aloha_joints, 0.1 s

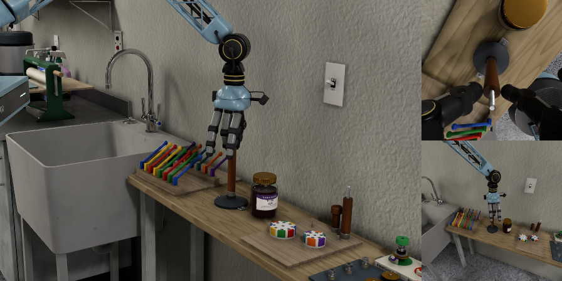R joints -39 53 -38 94 41 48 102, 761 164 185, 0 -1 -100, -47 -88 1, 24, tips 0 -24 175, 30 95 176, 0 23 177, -30 95 176. Torso joints 602. Camera 579 -1423 612, 7 96 -25, 100 -7 1
[-0.674, 0.933, -0.655, 1.633, 0.712, 0.832, 1.781, 0.16, 0.000, -0.024, 0.175, 0.030, 0.095, 0.176, 0.000, 0.023, 0.177, -0.030, 0.095, 0.176, 0.602]

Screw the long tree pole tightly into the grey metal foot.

[-0.684, 0.907, -0.670, 1.633, 0.692, 0.857, 1.794, 0.30, 0.000, -0.038, 0.175, 0.030, 0.113, 0.167, 0.000, 0.034, 0.178, -0.030, 0.113, 0.167, 0.602]
